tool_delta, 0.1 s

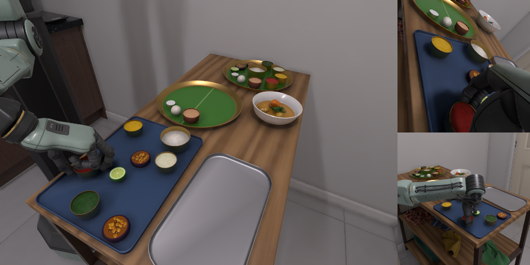R -269 427 353, 0 100 0, 93 0 36, 54, tips 20 19 148, 31 92 150, 8 93 150, -13 49 80. Base. Camera 456, 2 65 76, 100 -4 0

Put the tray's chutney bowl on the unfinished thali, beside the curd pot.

R500500500500500500492t500504500i500495500m500497500r500500500 B500500500
